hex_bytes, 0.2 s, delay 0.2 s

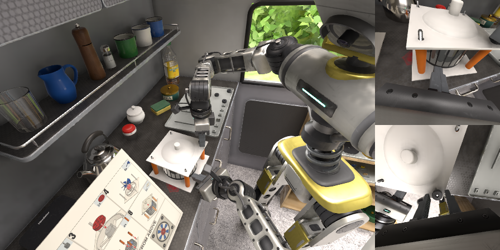R 13 515 500, 0 100 0, -3 0 100, 36. L -17 611 401, -61 50 61, 71 1 70, 0. Base. Camera 1491, -5 66 75, 100 8 0

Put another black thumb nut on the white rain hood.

8379577EB800800800AB2800800800800800800FFF800800800
